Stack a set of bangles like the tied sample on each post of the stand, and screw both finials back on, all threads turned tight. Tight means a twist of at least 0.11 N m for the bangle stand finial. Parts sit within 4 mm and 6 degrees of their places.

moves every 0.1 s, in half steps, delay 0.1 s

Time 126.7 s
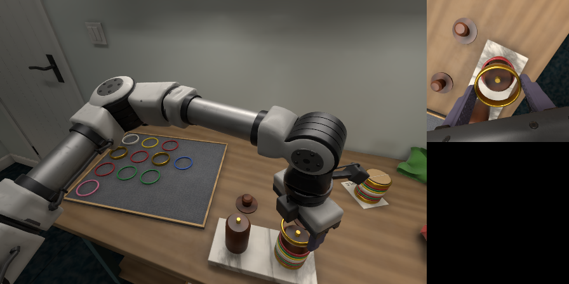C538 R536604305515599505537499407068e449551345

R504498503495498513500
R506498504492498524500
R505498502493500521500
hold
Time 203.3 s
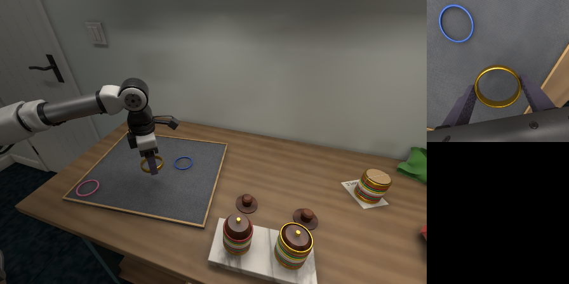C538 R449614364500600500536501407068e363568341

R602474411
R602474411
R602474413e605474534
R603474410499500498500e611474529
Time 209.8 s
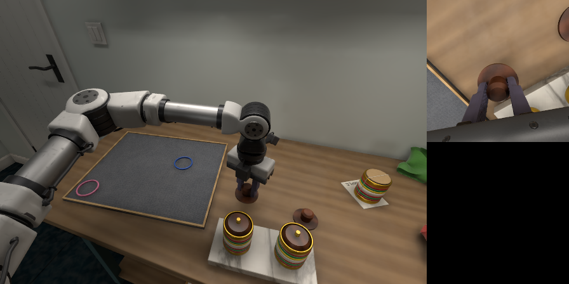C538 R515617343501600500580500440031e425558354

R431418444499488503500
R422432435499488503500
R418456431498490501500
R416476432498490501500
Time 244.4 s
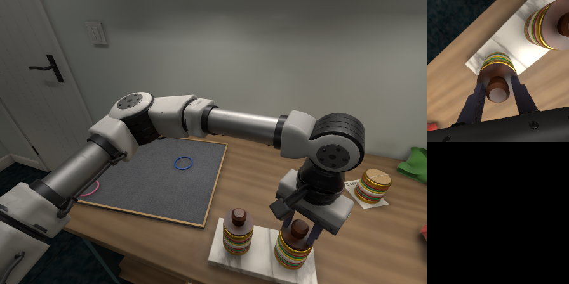C538 R537607305500600500423500564041e456559343

R500500500500384500500
R500500500500382500500
R500500500499382498500
R500500500499382498500
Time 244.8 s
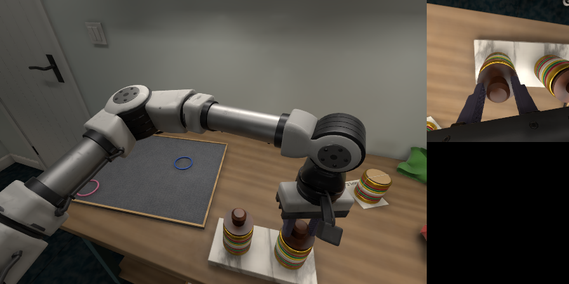C538 R537607305500600500402500479041e455553342

R500500500499384498500
R500500500500384500500
R500500500500384500500
R500498500499384498500
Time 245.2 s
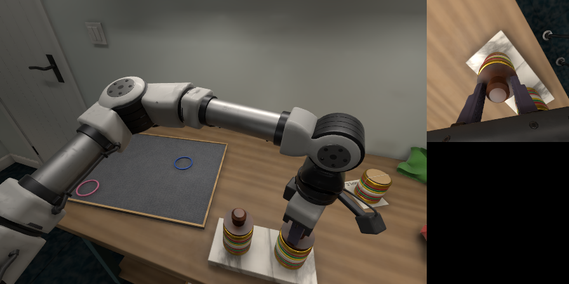C538 R537607305500600500448500415041e455549341

R500500500499382498500e497496499
R500500500499382498500e500502500
R500502500500382500500
R500498500500384500500e501504502
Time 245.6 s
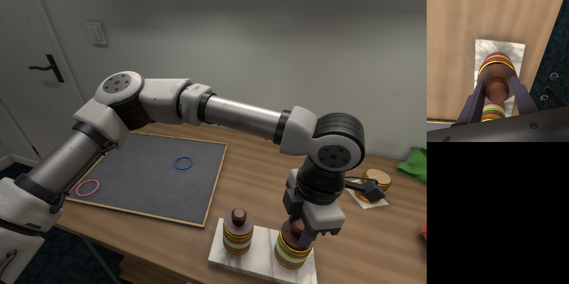C538 R537607305500600500516500401041e454548341

R500498500500384500500
R500502500499390498483e500498500
R500500500502428499500
R499500498500470500500
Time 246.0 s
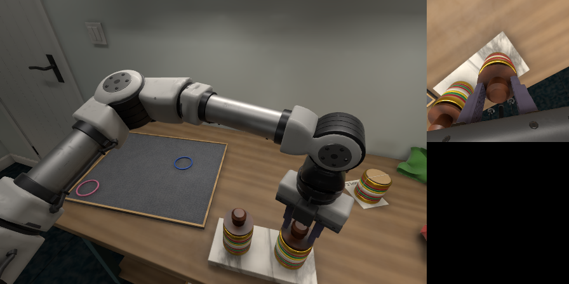C538 R537607305500600500586500449041e454546341

hold
hold
hold
R501500502500508500500
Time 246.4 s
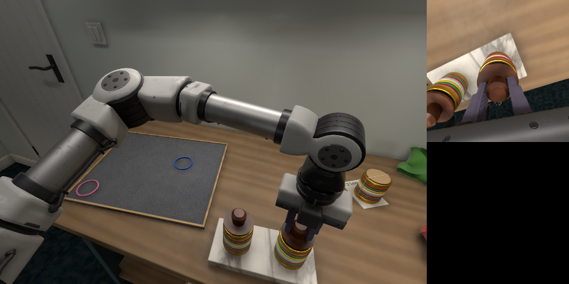C538 R537607305500600500589500454031e454546340

R501500502500546500492
R501500502500586500500
R501502502500612500500
R501502502501618502500
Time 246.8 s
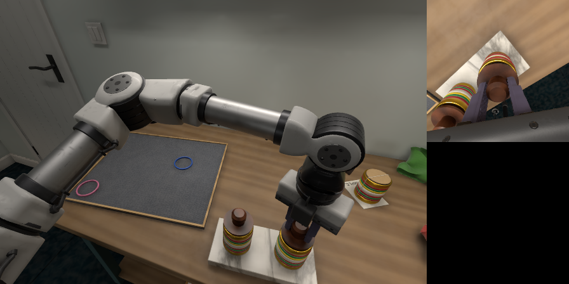C538 R537607305500600500557500418031e454549341

R501502502501618502500
R501502502501618502500
R500502500501616502500
R502502499501616502500
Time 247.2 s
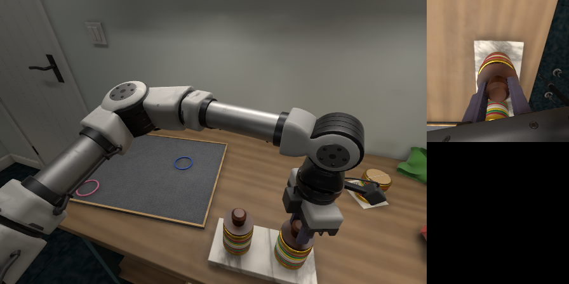C538 R537607305500600500489500401031e455553342

R502502499501618502500
R502502499500618500500
R500502500500618500500
R500502500500616500500
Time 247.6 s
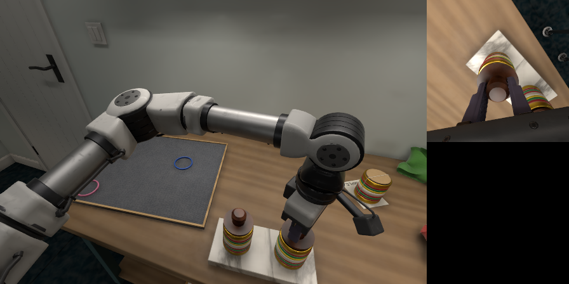C538 R537607305500600500415500448031e456558343

R500502500501616502500
R500502500501618502500
R500502500501618502500
R500502500501618502500
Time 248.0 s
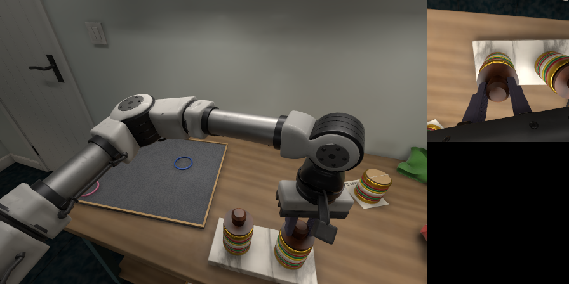C538 R537607305500600500401500516031e456560344

R500502500501616502500e504520500
R500502500501616502500
R500502500501618502500
R500502500501618502500e499484498
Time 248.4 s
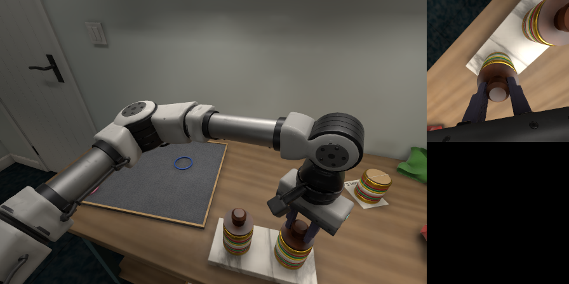C538 R537607305501600500444500583031e457564344

R500502500501616502500
R498502501503608501510
R498502501503572501500
R498502501503532501500
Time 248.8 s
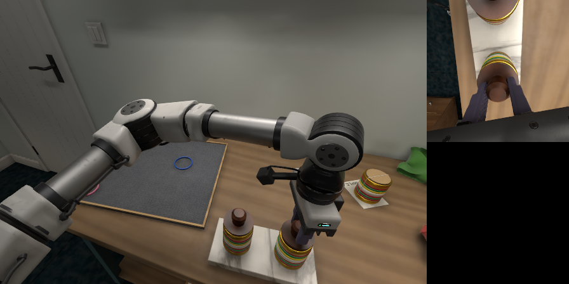C538 R537607305501600500517500599031e457563344

hold
hold
R500500500
hold
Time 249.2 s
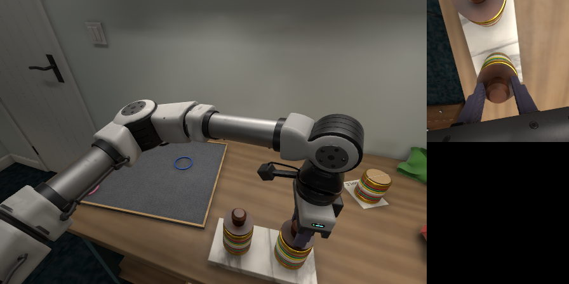C538 R537608305500600500523500597041e457563344

hold
hold
R500500500500454500500
R500500500500408500500
R500500500499382498500
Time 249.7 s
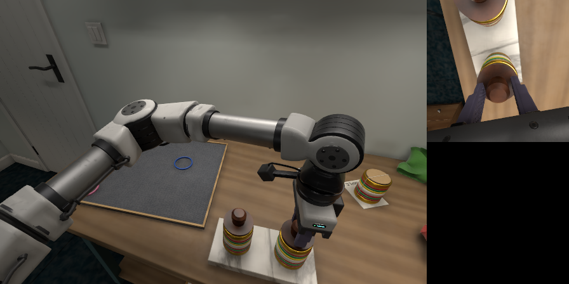C538 R537608305500600501514499599041e457563344

R500500500499382498500
R500500500499380498500
R500498500500380500500
R500498500499382498500
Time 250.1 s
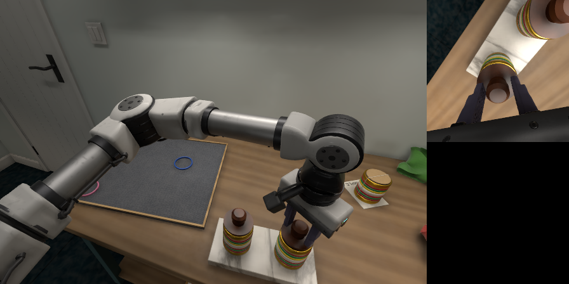C538 R537608305500600500437500578041e456560343

R500500500499382498500
R500500500499382498500
R502500499499380498500
R500500500500380500500
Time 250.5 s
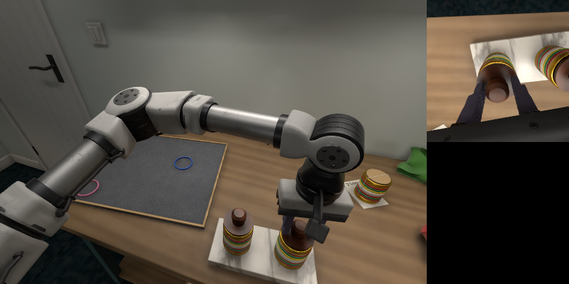C538 R537607305500600500400500497041e455554343

R500500500500380500500
R500500500499382498500
R500500500499382498500
R500500500499382498500
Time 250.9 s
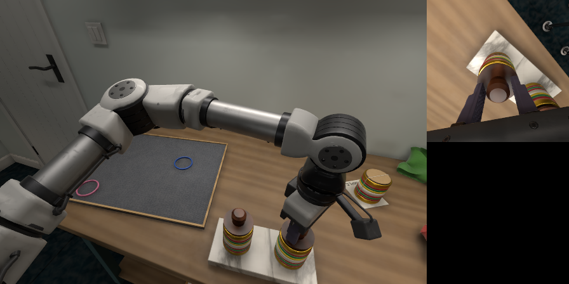C538 R537608305500600501428500431041e455551342

R500500500499382498500
R500500500499382498500e500498500
R500500500500380500500e501504502
R500500500500380500500
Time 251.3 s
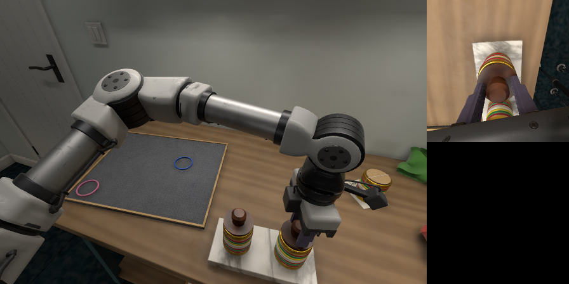C538 R537607305500600500511500401041e454548341

R500498500500380500500e500502500
R500498500499382498500
R501502502499390498483e498498501
R500500500500428500500
